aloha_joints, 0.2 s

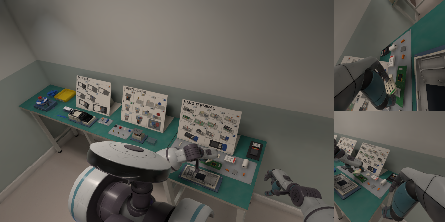R joints 72 95 -68 123 100 -23 7, 554 -376 175, 3 40 -92, 95 26 15, 32, tips 21 22 153, 22 94 154, 9 55 92. L joints 57 24 -52 116 12 -81 2, 677 -11 69, 36 31 -88, -67 75 -1, 27, tips 21 -26 153, 22 -90 154, 9 -56 78. Torso joints 475. Base. Camera -170 -356 1259, 63 44 -64, 47 -87 -13
[0.997, 0.417, -0.900, 2.024, 0.210, -1.409, 0.027, 0.22, 0.021, -0.026, 0.153, 0.022, -0.090, 0.154, 0.009, -0.056, 0.078, 1.253, 1.663, -1.188, 2.147, 1.741, -0.398, 0.125, 0.27, 0.021, 0.022, 0.153, 0.022, 0.094, 0.154, 0.009, 0.055, 0.092, 0.475, 0.000, 0.000, 0.000]

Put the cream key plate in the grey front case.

[0.972, 0.564, -0.894, 2.130, 0.432, -1.267, -0.154, 0.09, 0.022, -0.032, 0.152, 0.023, -0.083, 0.153, 0.009, -0.056, 0.078, 1.253, 1.662, -1.187, 2.148, 1.736, -0.400, 0.130, 0.26, 0.021, 0.021, 0.153, 0.021, 0.094, 0.154, 0.009, 0.055, 0.093, 0.475, 0.000, 0.000, 0.000]
